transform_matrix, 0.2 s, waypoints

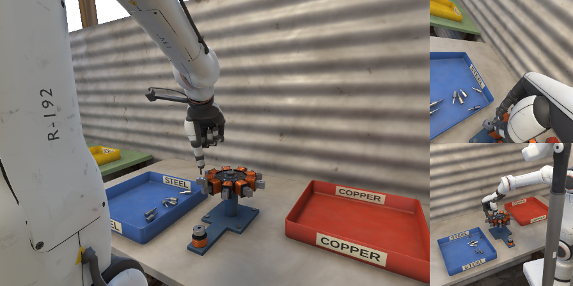R 503 291 191, 1 0 -100, 77 64 0, 0, tips 16 51 175, 23 81 178, 9 63 92, -14 59 82, -31 59 74. Base. Camera 33 -207 414, 71 66 -24, 67 -74 -3
matrix: -0.641 0.768 0.006 0.503 0.768 0.641 -0.005 0.291 -0.008 0.002 -1.000 0.191; gripper: 0.000; thumb: 0.016 0.051 0.175; index: 0.023 0.081 0.178; middle: 0.009 0.063 0.092; ring: -0.014 0.059 0.082; little: -0.031 0.059 0.074
base: 0.000 0.000 0.000

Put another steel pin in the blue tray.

matrix: -0.642 0.767 0.002 0.499 0.767 0.642 -0.006 0.307 -0.006 -0.002 -1.000 0.209; thumb: 0.030 0.078 0.166; index: 0.027 0.054 0.167; middle: 0.009 0.064 0.090; ring: -0.014 0.060 0.080; little: -0.030 0.059 0.073
